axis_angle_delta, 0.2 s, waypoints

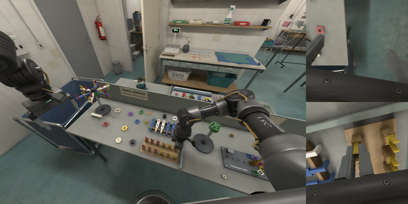R 413 -200 927, 0 0 -100, -92 39 0, 8. L 449 353 1270, 0 0 -100, -81 59 0, 110. Base. Camera 133 -8 1622, 72 -7 -69, -10 -99 0

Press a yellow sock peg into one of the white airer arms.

right position: 0.1 -0.1 3.0; rotation: 0.00 0.02 1.00 0.7; gripper: 0.0
left position: 0.0 0.0 0.0
base: 0.0 0.0 0.0
